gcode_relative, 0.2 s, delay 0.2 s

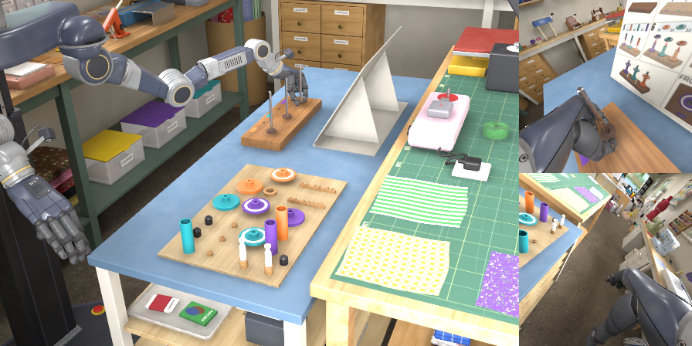R 457 -257 173, 0 0 -100, 100 0 0, 96, tips 15 -12 123, 21 106 124, 4 106 125, -13 107 122, -28 104 102. L 377 830 45, 34 -5 -94, -15 -99 0, 16, tips 16 -24 124, 15 -66 125, 6 -44 66, -10 -42 59, -22 -40 54. Base. Camera 1282 -827 808, -48 73 -48, 85 53 -5

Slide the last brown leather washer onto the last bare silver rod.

T2 G91 G1 X0.0 Y0.0 Z0.0 A0.0 B0.0 C0.0 S24.4
T2 M100 (thumb) 0.0 3.8 0.0
T2 M100 (index) 0.0 -4.0 0.0
